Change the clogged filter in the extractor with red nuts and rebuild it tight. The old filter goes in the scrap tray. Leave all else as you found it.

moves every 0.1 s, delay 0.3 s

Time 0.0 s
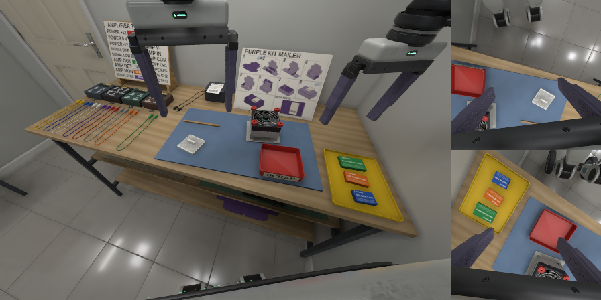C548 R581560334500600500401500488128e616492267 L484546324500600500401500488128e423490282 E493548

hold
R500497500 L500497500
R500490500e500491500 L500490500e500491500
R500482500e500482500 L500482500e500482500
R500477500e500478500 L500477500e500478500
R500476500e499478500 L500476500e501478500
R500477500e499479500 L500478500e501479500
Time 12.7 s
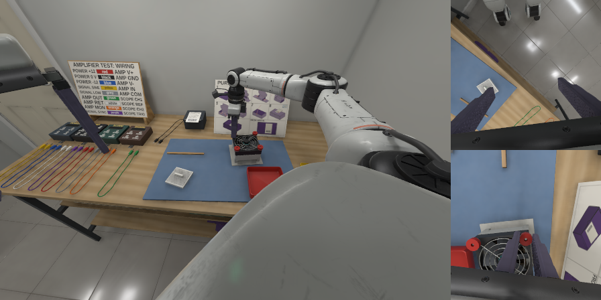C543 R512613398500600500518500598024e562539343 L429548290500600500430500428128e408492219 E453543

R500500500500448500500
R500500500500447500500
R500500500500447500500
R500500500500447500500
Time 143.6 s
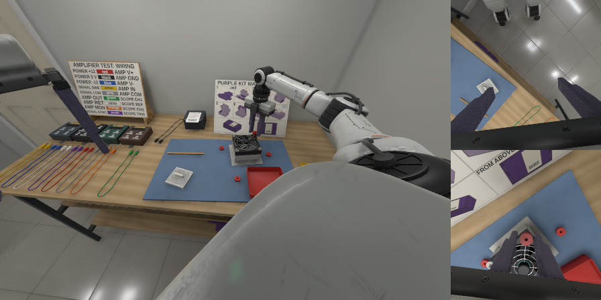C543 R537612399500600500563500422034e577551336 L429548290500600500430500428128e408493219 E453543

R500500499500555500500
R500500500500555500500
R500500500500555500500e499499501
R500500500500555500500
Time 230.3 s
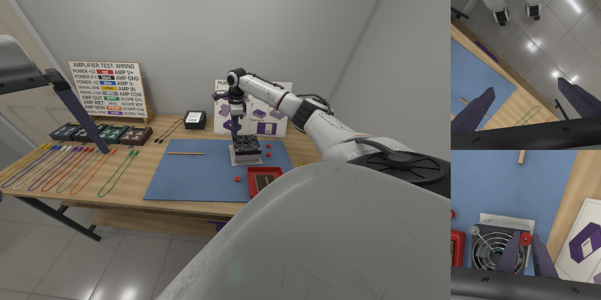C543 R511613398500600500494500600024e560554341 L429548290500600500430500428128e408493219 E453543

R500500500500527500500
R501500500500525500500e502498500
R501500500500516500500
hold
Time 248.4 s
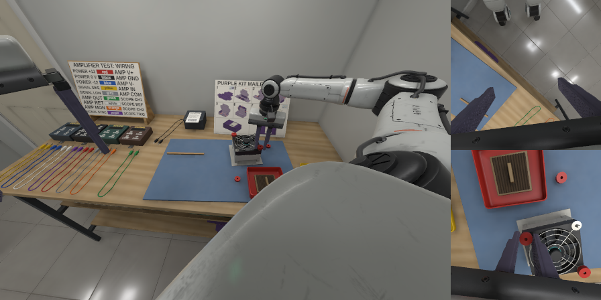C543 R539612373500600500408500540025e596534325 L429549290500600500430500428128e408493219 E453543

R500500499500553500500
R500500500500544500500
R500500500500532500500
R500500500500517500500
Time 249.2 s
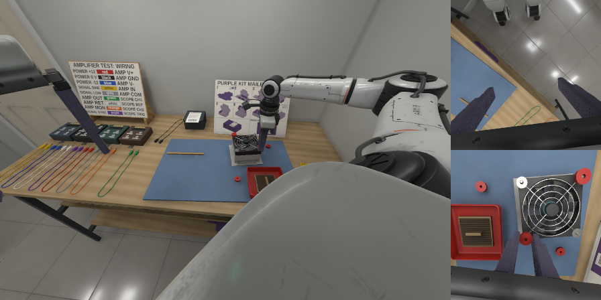C543 R540612373500600500517500599025e596534325 L429549290500600500430500428128e408493219 E453543

hold
hold
hold
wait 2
R500500500500498500500
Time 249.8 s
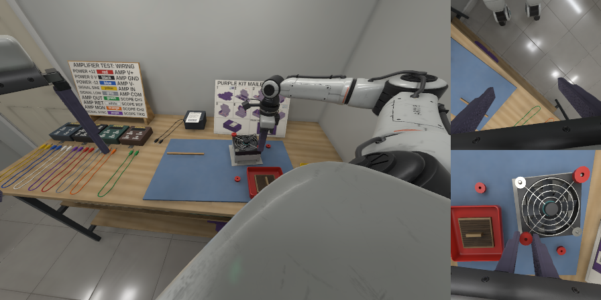C543 R540612373500600500518500598033e596534325 L429549290500600500430500428128e408493219 E453543

R500500500500488500500
R500500500500475500500
R500500500500461500500
R500500500500451500500
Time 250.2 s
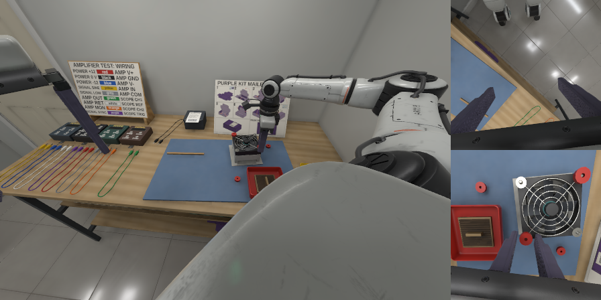C543 R540612373500600500514500599035e596534325 L429549290500600500430500428128e408493219 E453543

R500500500500446500500
R500500500500445500500
R500500500500445500500
R500500500500445500500
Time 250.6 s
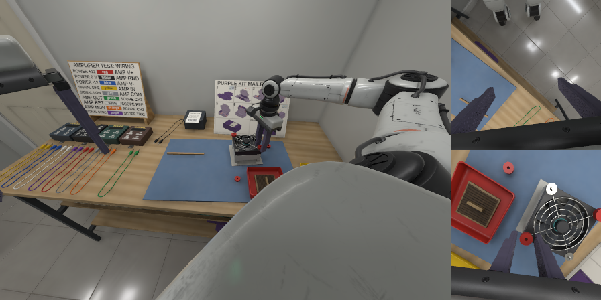C543 R540612373500600500454500589035e596534325 L429549290500600500430500428128e408493219 E453543

R500500500500445500500
R500500500500446500500
R500500500500446500500
R500500500500445500500
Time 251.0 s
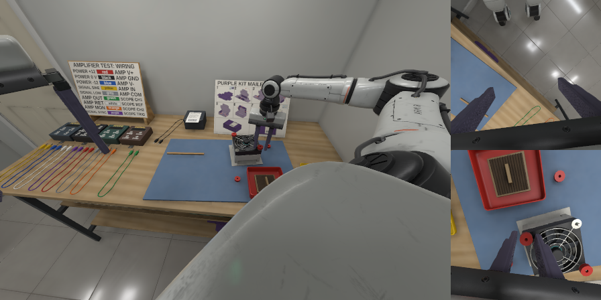C543 R540612373500600500403500524035e596534325 L429549290500600500430500428128e408493219 E453543

R500500500500445499500
R500500500500445499500
R499500500500445500500
R500500500500446500500
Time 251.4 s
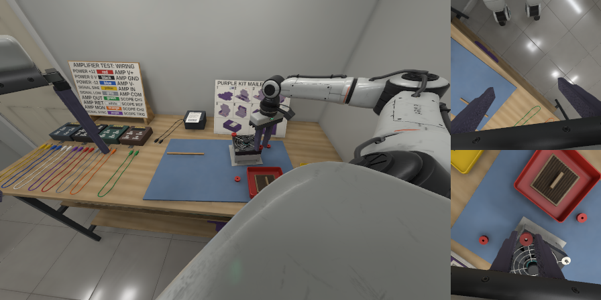C543 R540612373500600500417500445035e596533325 L429549290500600500430500428128e408493219 E453543

R500500500500446500500
R500500500500445500500
R500500500500445500500
R500500500500445500500
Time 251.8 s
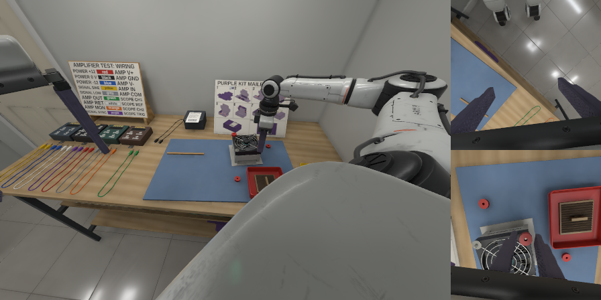C543 R539612373500600500484500401035e596534325 L429549290500600500430500428128e408493219 E453543

R500500500500445500500
R500500500500445500500
R500500500500445500500
R500500500500446500500
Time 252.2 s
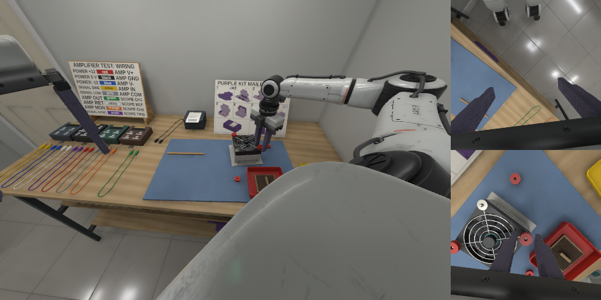C543 R539612373500600500563500422035e596534325 L429549290500600500430500428128e408493219 E453543

R500500500500446500500
R500500500500447500500
R500500500500456500500
R501500500500468501500
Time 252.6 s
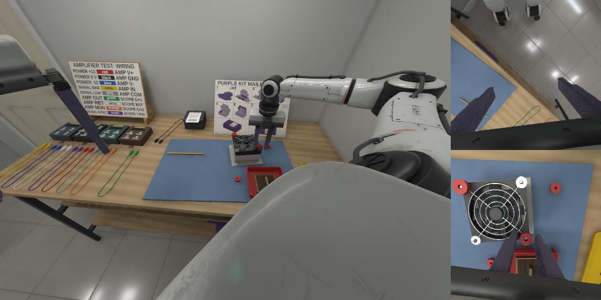C543 R539612373500600500600500505035e596534325 L429549290500600500430500428128e408493219 E453543

R501500500500483501500
R500500500500495500500
hold
R499500500500500500465
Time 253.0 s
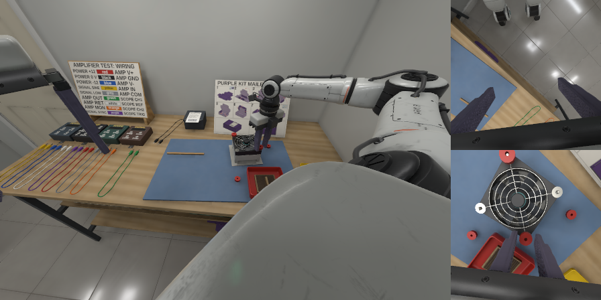C543 R540612373500600500586500551035e596534325 L429549290500600500430500428128e408493219 E453543

hold
hold
hold
hold
hold
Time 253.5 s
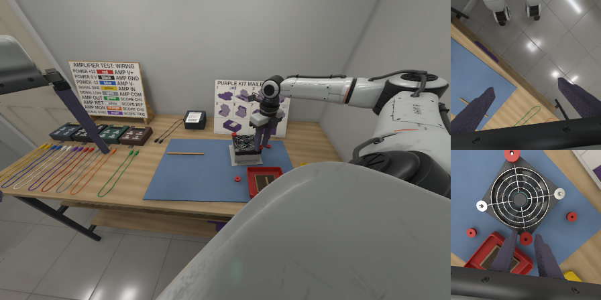C543 R540613373500600500585500552035e596534325 L429549290500600500430500428128e408493219 E453543

R500500500500502500500
R500500500500512500500
R500500500500525500500
R500500500500539500500
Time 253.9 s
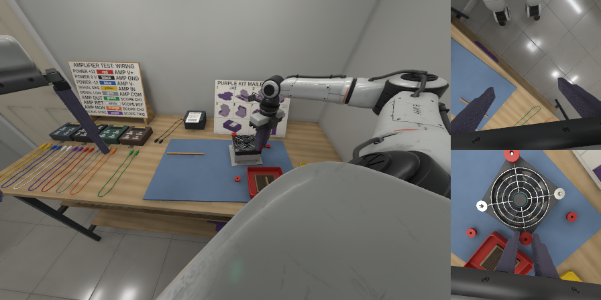C543 R540613373500600500585500552025e596534325 L429549290500600500430500428128e408493219 E453543

R500500500500550500500
R500500500500554500500
R500500500500554500500
R500500500500555500500
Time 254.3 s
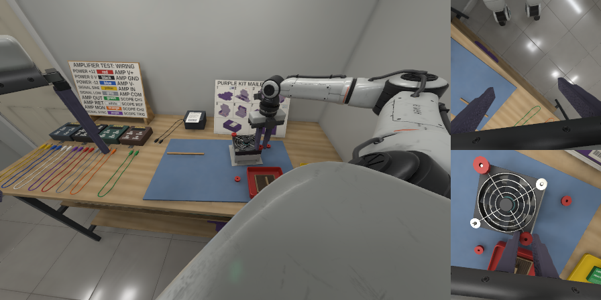C543 R539613373500600500600500509025e596534325 L429549290500600500430500428128e408493219 E453543

R500500500500555500500
R501500500500555500500
R501500500500555500500
R501500500500555500500
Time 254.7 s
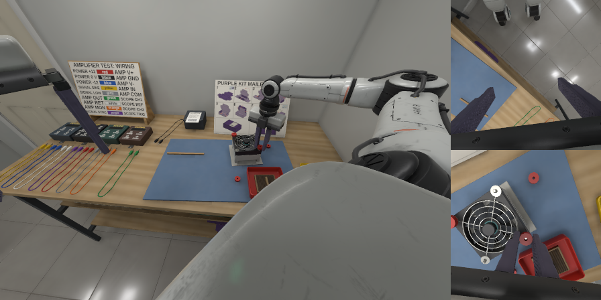C543 R539613373500600500574500432025e596534325 L429549290500600500430500428128e408493219 E453543

R501500500500555500500
R501500500500555500500
R501500500500555500500
R501500500500554500500
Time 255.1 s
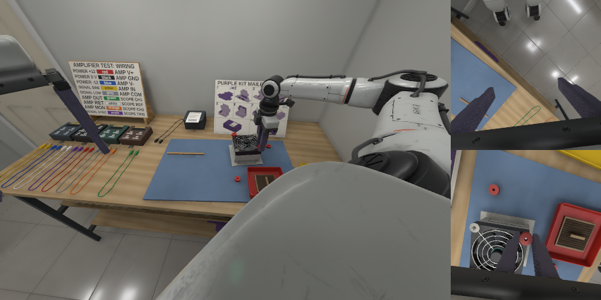C543 R539613373500600500499500400025e596534325 L429549290500600500430500428128e408493219 E453543

R501500499500554500500
R501500499500555500500
R501500499500555500500
R501500499500555500500
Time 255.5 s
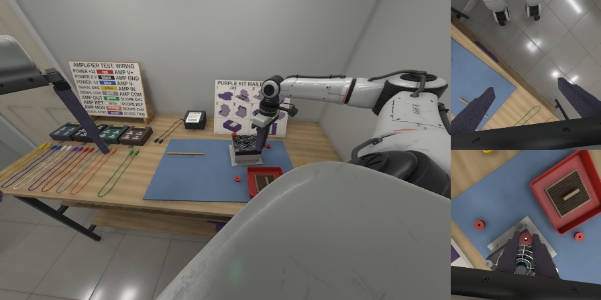C543 R539613373500600500426500433025e596534325 L429549290500600500430500428128e408493219 E453543

R500500499500555500500
R500500499500555500500
R500500499500555500500
R500500499500555500500
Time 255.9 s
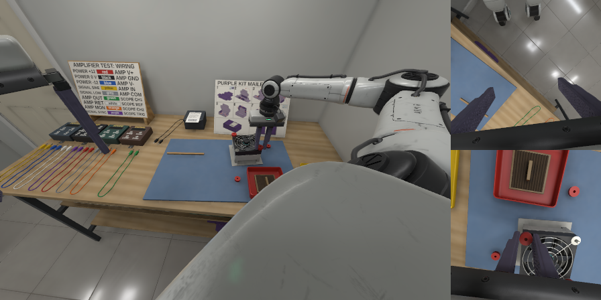C543 R540613373500600500401500510025e596533325 L429549290500600500430500428128e408493219 E453543

R500500499499554500500
R500500499499554500500
R500500499500553500500
R500500499500544500500
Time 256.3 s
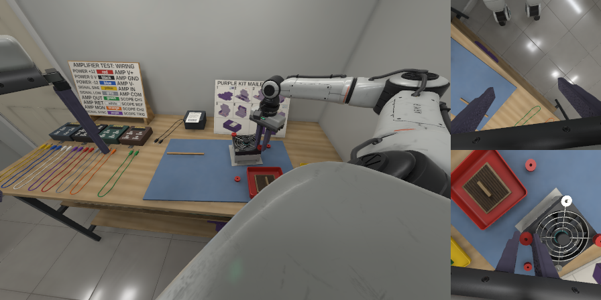C543 R540613373500600500441500581025e596533325 L429549290500600500430500428128e408493219 E453543

R500500500500532500500
R500500500500518500500
hold
hold
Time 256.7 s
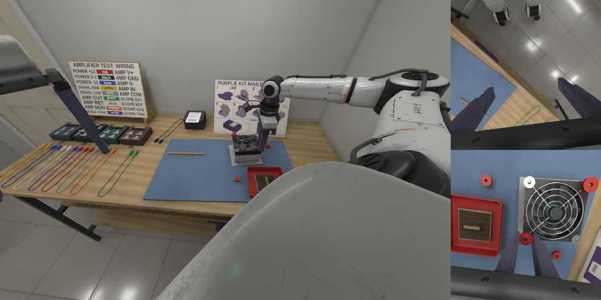C543 R540613373500600500508500600025e596533325 L429549290500600500430500428128e408493219 E453543

R500500500500500500510
hold
hold
hold
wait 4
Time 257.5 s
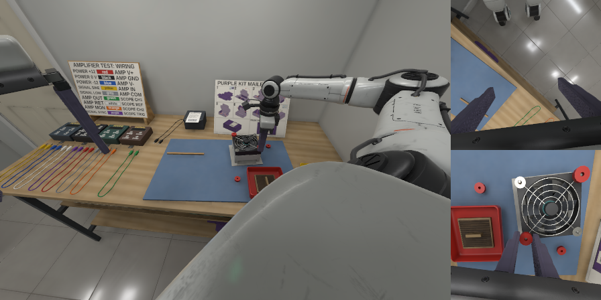C543 R540613373500600500518500598025e596533325 L429549290500600500430500428128e408493219 E453543

R500500500500498500500
R500500500500488500500
R500500500500475500500
R500500500500461500500
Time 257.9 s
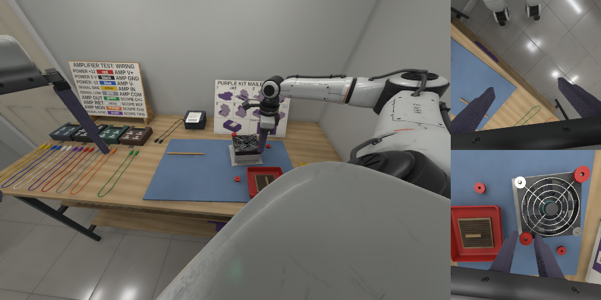C543 R540613373500600500518500598035e596533325 L429549290500600500430500428128e408493219 E453543

R500500500500450500500
R500500500500446500500
R500500500500446500500
R500500500500445500500
